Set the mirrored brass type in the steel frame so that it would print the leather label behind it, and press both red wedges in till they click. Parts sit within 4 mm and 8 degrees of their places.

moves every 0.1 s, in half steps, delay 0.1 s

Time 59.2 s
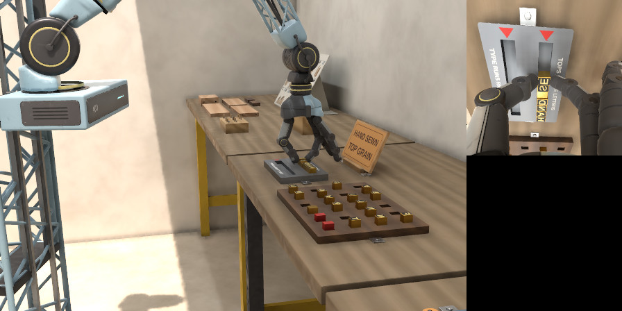C513 R548592637501600500598499519015t500480676i530602674m500518678r470595676e483428617

R500504497t500499500m500501500
hold
R500502500t500499499m500500499
Rt500498500m500501500r500502499
Rt500495500i500504498m500504500r500505497
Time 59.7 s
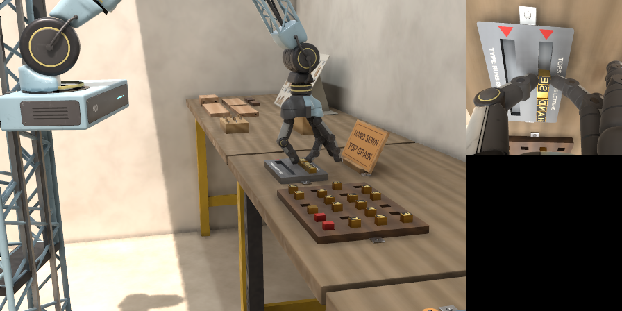C513 R548592637501600500598499519018t500478676i530602674m500520678r470595676e483428617

Rt500495500
hold
Rt500499500i500508494r500511494
R499496498i500511493r500514492
R499484498i500517487r500519488
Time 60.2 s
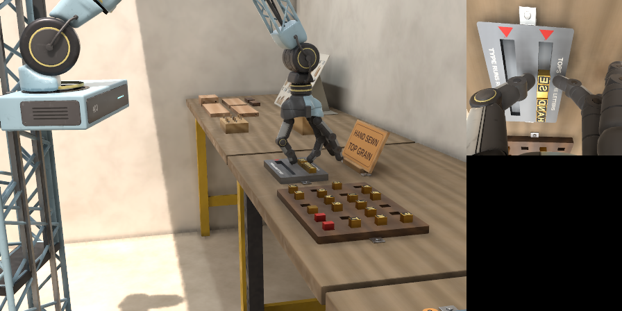C513 R548592637501600500598499519027t500473676i530605672m500524679r470601672e483428617

R500474493i500513490r500515490
R498472484i500509492r500511492
R495474466i500506495
R491480444r500502498
R488486421
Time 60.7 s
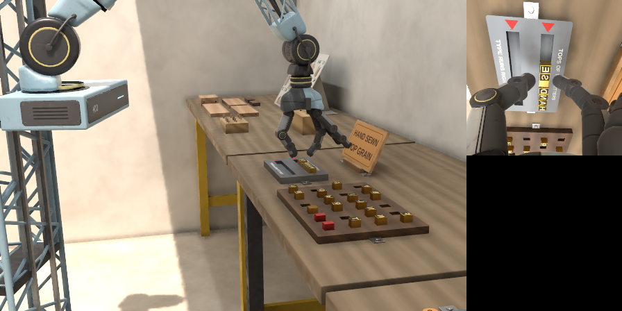C513 R547585633502600500598498519027t500474676i530622659m500524679r470623659e480424614

R486492405r500501499
R483498398
R483502395500500503500r500501499
R483502395
R483502395
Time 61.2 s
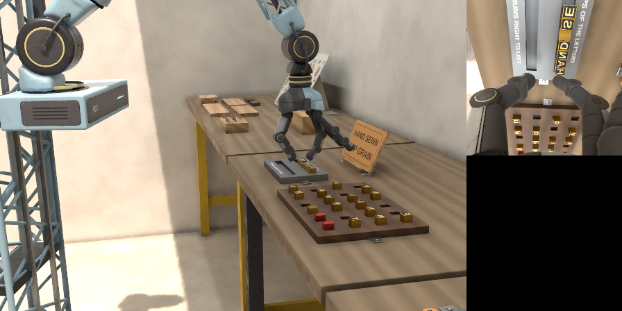C513 R544583609501600500598499519027t500474676i530625657m500524679r470624657e478419599

R482500396
R483502395
R483502395
R483502395
R484504402
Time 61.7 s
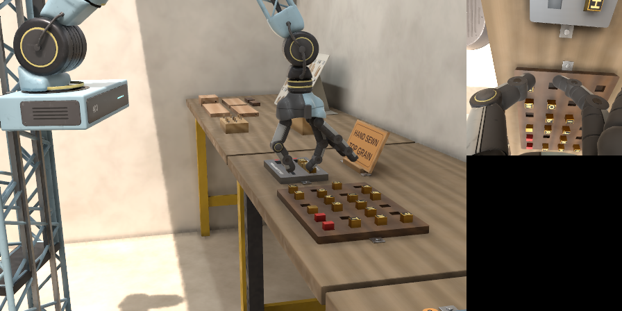C513 R540583578501600500598499519027t500474676i530625657m500524679r470625657e475418579

R486508415
R491512434
R495514456
R498512477
R498508491498500501500
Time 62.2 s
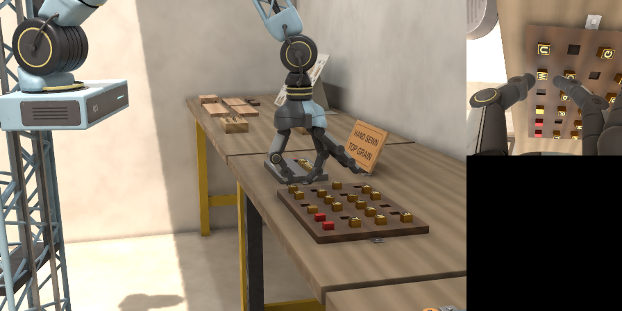C513 R537585560501600500598499519027t500474676i530625657m500524679r470625657e474419570

hold
hold
hold
R500518500
R501536502
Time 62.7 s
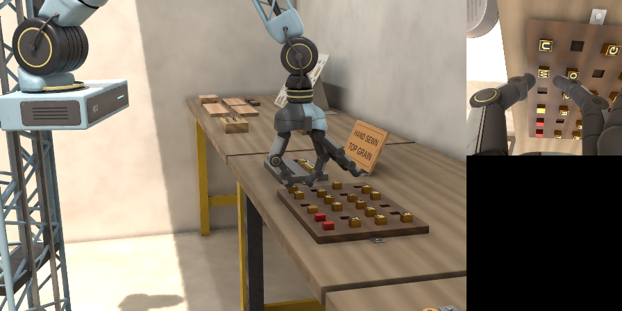C513 R537586559500600500598500519027t500474676i530625657m500524679r470625657e475420570

R501538502
R500526500t500502500m500497499
R500512500t500505500m500494499
R500508500m500494500
Rt500505500m500495500
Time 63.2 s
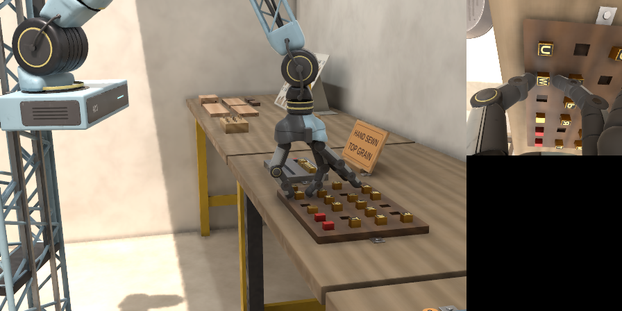C513 R537592559500600500598500519023t500475676i530625657m500522678r470625657e479424569

Rt500505500m500496500
Rt500501499m500497499
Rt500504498i500498502m500493497r500496503
R500502500t500506497i500494505m500489495r500493506
R500490500t500507498i500491508m500489496r500493506
R500476503i500492507r500492506
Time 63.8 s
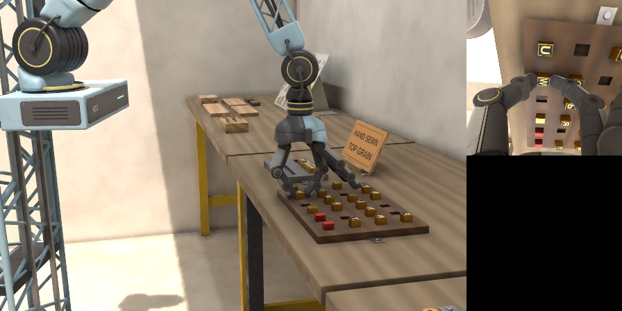C513 R537592559500600500598500519015t500478675i530621661m500517677r470620661e479424569

R501464512t500507498i500492506r500492506
R504462525i500492506r500492506
R506468548r500492505
R508478571i500498501r500492505
R513488593r500492505
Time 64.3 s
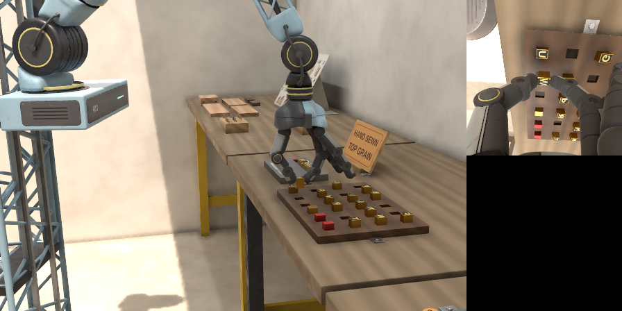C513 R538583567500600500598500519015t500479676i530609670m500517678r470608669e474418576

R515494606r500492505
R515498614i500497502r500492504
R515500614i500495503r500495502
R514502612
R514502612i500498501r500497501
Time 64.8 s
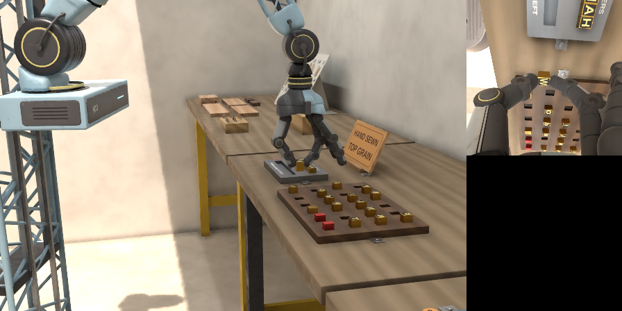C513 R542582595500600499598500519015t500479676i530604672m500517678r470597675e476418594

R515502614i500498501
R515502614
R514502612
R515502609
R515506599i500498501
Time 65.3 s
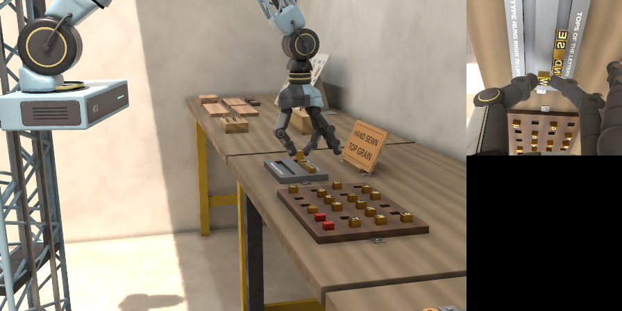C513 R545582626500600500598500519015t500479676i530602673m500517678r470595676e478421611

R511510582
R509514556502500499500
R505518534
R502528513
R501532502
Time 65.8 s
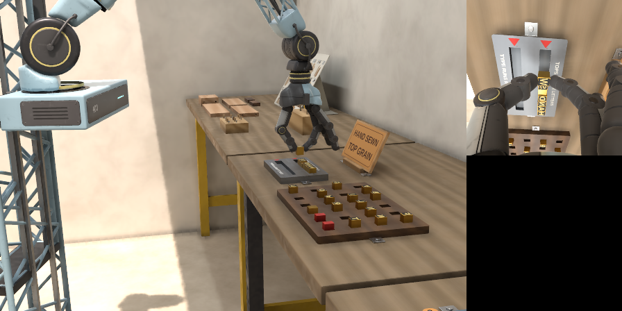C513 R547584642500600500598500519015t500479676i530601674m500517678r470595676e479425619

R499522496
R499508496
hold
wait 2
R499504498
R499506498
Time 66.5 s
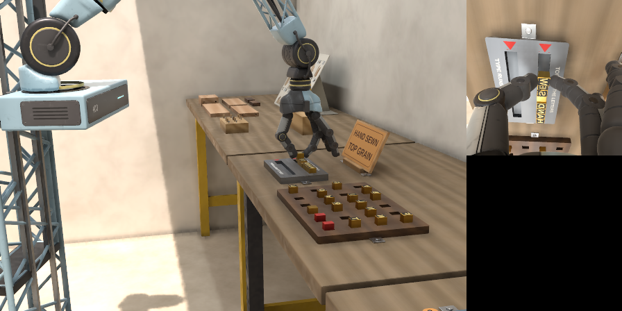C513 R547589642500600500598500519015t500479676i530601674m500517678r470595676e481427619

R499510498
R500510497
R500510497
R500508497
hold
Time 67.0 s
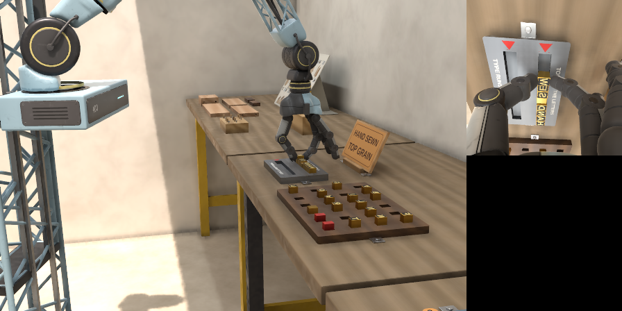C513 R547591642500600500598500519015t500479676i530601674m500517678r470595676e483429619

R500504497t500505498i500499500m500492497
R500504497t500502499m500497499
Rt500499500i500501500m500501500
Ri500501500
Rt500499500m500501500
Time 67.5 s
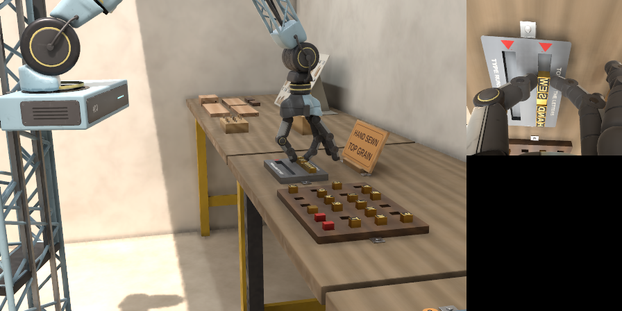C513 R547592641500600500598500519018t500478676i530601674m500519678r470595676e483429619

Rt500499500
R500502500t500497500m500503500
Rt500497500
Ri500504497m500503500r500505497
R500500500t500499500i500512492m500502500r500516492
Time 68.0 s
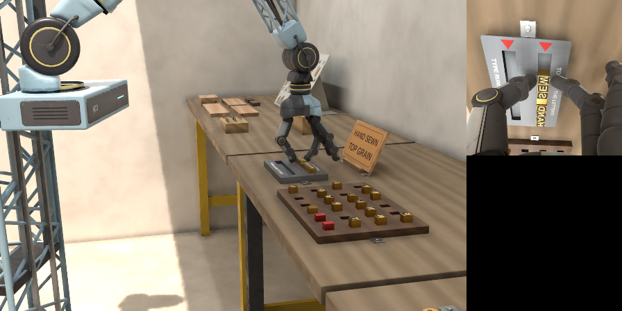C513 R547592641500600500598500519022t500475676i530601674m500521678r470595676e483429619

R500490500i500518488r500517491
R500480497i500516489m500501500r500520487
R502472489i500512490m500501500r500514490
R504472475i500507494r500511491
R510476453i500505496r500506495
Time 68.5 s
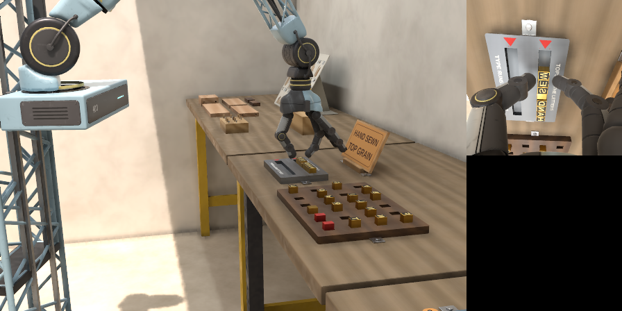C513 R547588640500600500598500519025t500474676i530619662m500523678r470618663e481426618

R514482432r500503497
R515490411i500501499r500502498
R519496398
R519498393
R521500392i500503497
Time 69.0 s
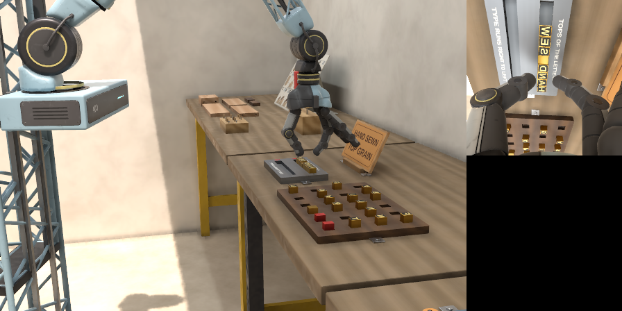C513 R552583618500600500598500519026t500474676i530622660m500524678r470624657e481423603

R521502392
R521504392
R519504393
R519502393
R519500393i500504496
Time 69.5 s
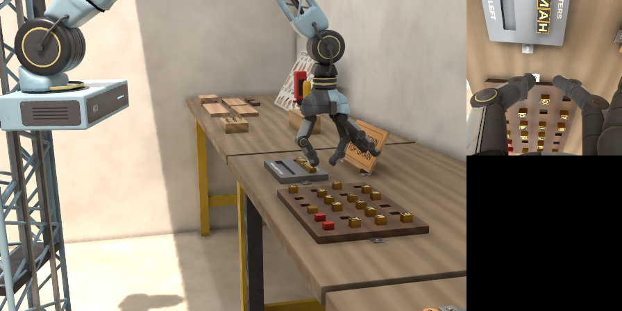C513 R557583592500600500598500519026t500474676i530622660m500524678r470625657e483425589

R521502392
R521502392
R519502393
R519502393
R518502391
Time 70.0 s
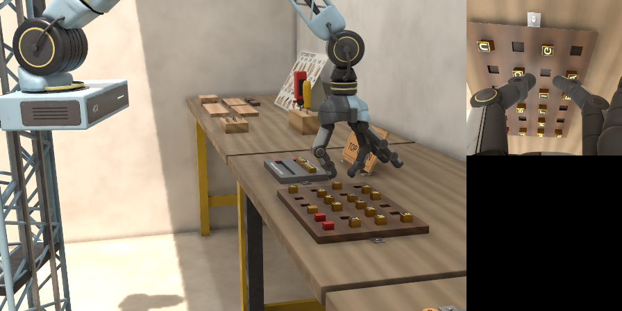C513 R563583563500600500598500519026t500474676i530622660m500524678r470625657e485429573

R521504392
R521502394
R519506406
R516508421
R509514446
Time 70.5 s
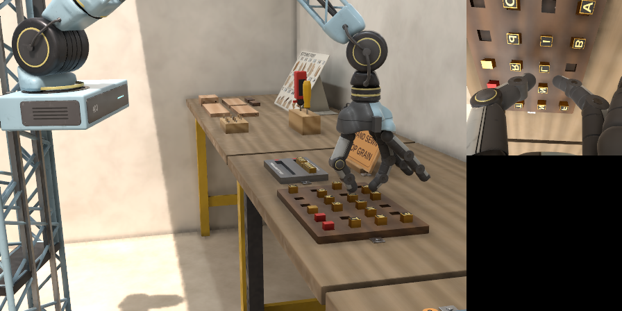C513 R570583533500600500598500519026t500474676i530622660m500524678r470625657e486438556

R506514465
R504510485
hold
R500502500
hold
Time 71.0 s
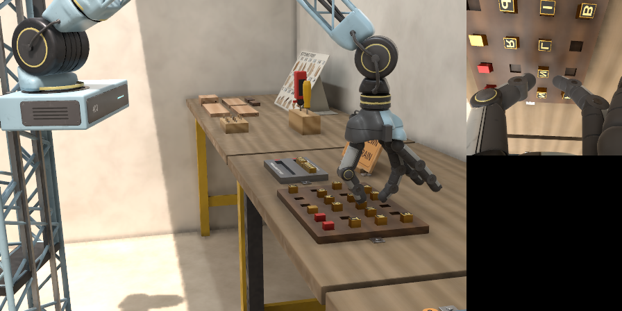C513 R571585527500600500598500519026t500474676i530622660m500524678r470625657e487441553

R500506500
R498518501
R498532501
R500536500
R500528500t500501500i500503497m500498500
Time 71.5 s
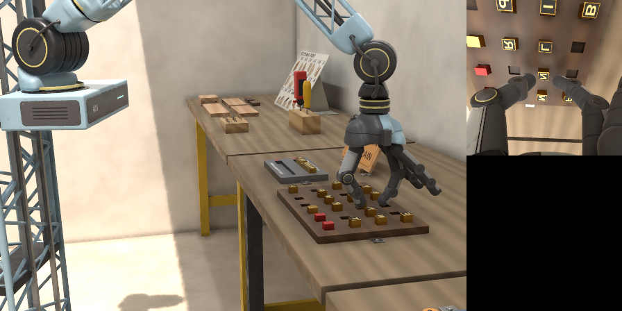C513 R571589527500600500598500519026t500474676i530622660m500524678r470625657e488443553

R498514501t500505500m500495500
R500506500
Rt500505500m500495500
Rt500502500m500495500
Rt500502499i500503497m500496498r500499501
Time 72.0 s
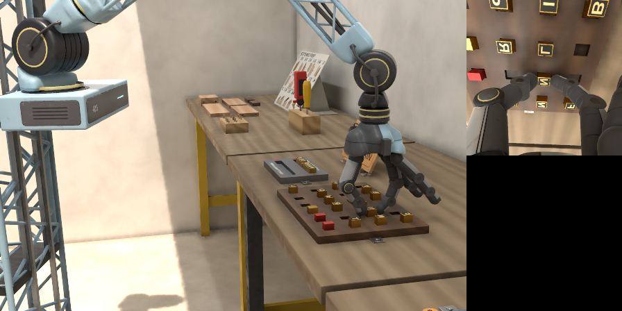C513 R571592527500600500598500519018t500478676i530621660m500519678r470625657e490445552

Rt500505498i500500499m500492497r500494505
R500502500t500508497i500496503m500489495r500493506
R500490500i500494505m500490496r500492506
R500474503i500494504m500489496r500492506
R497462512i500496503r500492506
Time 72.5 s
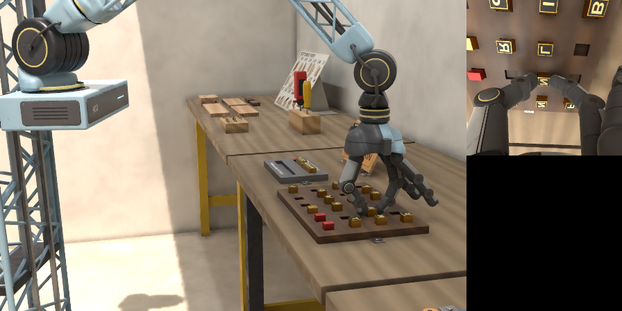C513 R571592527500600500598500519015t500479675i530614666m500517678r470618662e489444552

R495462526i500497502r500492505
R492472549i500495503r500492505
R486480571i500497502r500492505
R481490594i500497502r500492505
R481494607i500497502r500492505
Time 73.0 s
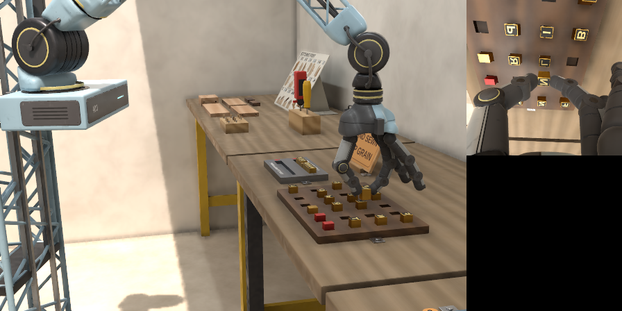C513 R568583539501600500598499519015t500479675i530607671m500517678r470605671e485434561

R480498613i500498501r500492504
R478500614
R478500614
R478502614i500498501r500498501
R480502613501500502500
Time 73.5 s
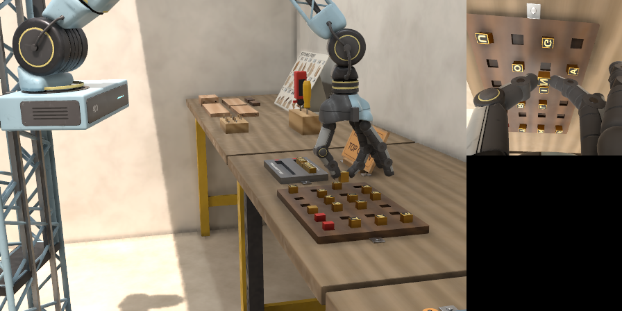C513 R562582569501600500598500519015t500479675i530605672m500517678r470596676e484427578

R479502611
R479502611i500497501r500499500
R478500614
R478500614i500497501
R480502613i500496502
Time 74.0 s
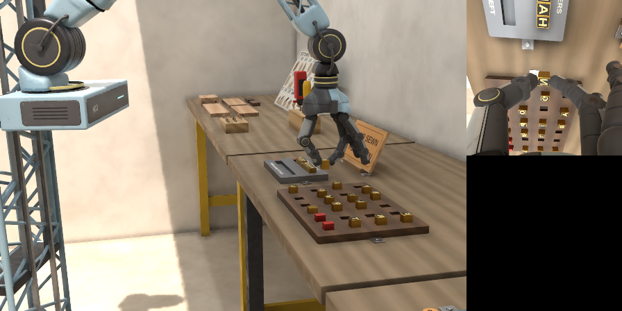C513 R556582596500600500598500519015t500479675i530601674m500517678r470594676e483424592

R480502613i500495502
R480502613
R478500614
R479502611
R482504599
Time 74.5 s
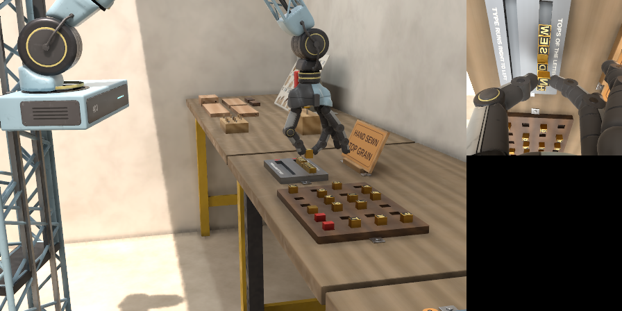C513 R550582630500600500598500519015t500479675i530595676m500517678r470594676e479423613

R486510581
R490514557
R492520536
R495528514
R499532498
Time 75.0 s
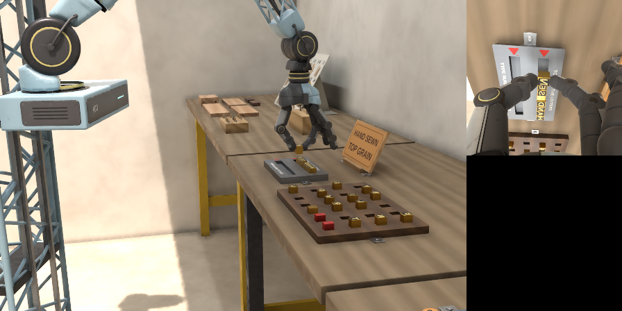C513 R546585647500600500598500519015t500479675i530595676m500517678r470594676e480426621

R501522494
R500508497
hold
hold
hold
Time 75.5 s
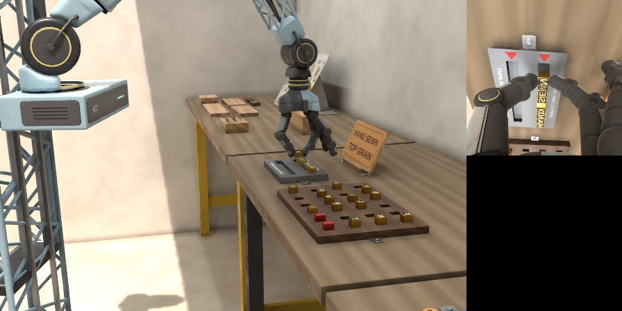C513 R546589646500600500598500519015t500479675i530595676m500517678r470594676e481428621

R499504498
R499506498
R500510497
R500510497
R499508498
R499506498
